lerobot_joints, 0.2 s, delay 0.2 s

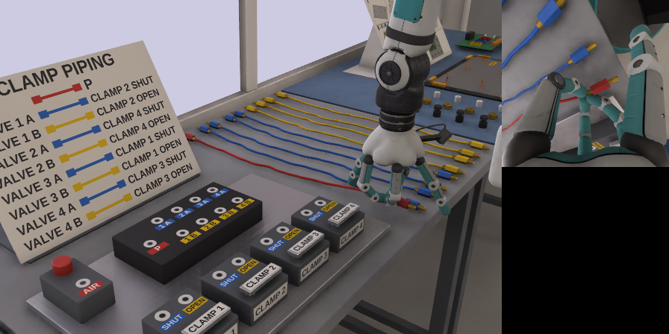R joints 3 37 136 2 7 -95, 390 -18 28, 0 0 -100, 0 100 0, 2, tips 0 -9 134, 96 -31 142, 5 7 133, -6 7 134, -92 -30 144. Torso joints 802. Base. Camera -2 843 558, 57 -69 -45, -77 -64 -1
{"j1.pos": 3.4, "j2.pos": 37.1, "j3.pos": 136.2, "j4.pos": 1.8, "j5.pos": 7.0, "j6.pos": -95.3, "grip.pos": 1, "thumb_x.pos": 0.0, "thumb_y.pos": -9.5, "thumb_z.pos": 133.7, "index_x.pos": 95.6, "index_y.pos": -31.3, "index_z.pos": 142.4, "middle_x.pos": 5.4, "middle_y.pos": 7.2, "middle_z.pos": 133.3, "ring_x.pos": -5.8, "ring_y.pos": 6.6, "ring_z.pos": 133.7, "little_x.pos": -91.7, "little_y.pos": -29.5, "little_z.pos": 144.4, "t1.pos": 801.6, "forward.pos": 0.0, "left.pos": 0.0, "turn_left.pos": 0.0}

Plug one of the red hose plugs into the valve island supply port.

{"j1.pos": 2.9, "j2.pos": 30.5, "j3.pos": 138.2, "j4.pos": -0.8, "j5.pos": 11.3, "j6.pos": -86.5, "grip.pos": 0, "thumb_x.pos": 0.0, "thumb_y.pos": -3.1, "thumb_z.pos": 129.1, "index_x.pos": 90.3, "index_y.pos": -29.4, "index_z.pos": 144.8, "middle_x.pos": 1.4, "middle_y.pos": 2.2, "middle_z.pos": 129.7, "ring_x.pos": -1.6, "ring_y.pos": 2.2, "ring_z.pos": 129.2, "little_x.pos": -91.0, "little_y.pos": -29.2, "little_z.pos": 144.8, "t1.pos": 801.7, "forward.pos": 0.2, "left.pos": -0.2, "turn_left.pos": 0.0}
